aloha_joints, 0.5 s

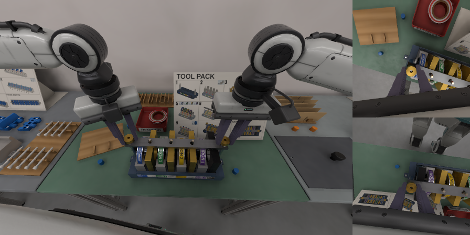R joints 96 33 -80 113 100 -100 -106, 382 -104 159, 0 0 -100, -13 99 0, 29. L joints 120 54 -105 128 109 -87 106, 338 202 159, 0 0 -100, 58 -82 0, 29. Torso joints 358. Base. Head 10 46. Camera 150 13 478, 69 12 -72, 17 -99 0
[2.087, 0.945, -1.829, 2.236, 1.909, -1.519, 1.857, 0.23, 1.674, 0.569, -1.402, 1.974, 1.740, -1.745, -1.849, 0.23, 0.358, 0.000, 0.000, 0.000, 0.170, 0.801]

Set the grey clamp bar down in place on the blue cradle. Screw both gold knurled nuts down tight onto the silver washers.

[2.000, 0.955, -1.729, 2.236, 1.886, -1.574, 0.769, 0.00, 1.729, 0.570, -1.461, 1.971, 1.771, -1.700, -0.746, 0.00, 0.357, 0.000, 0.000, 0.000, 0.169, 0.800]
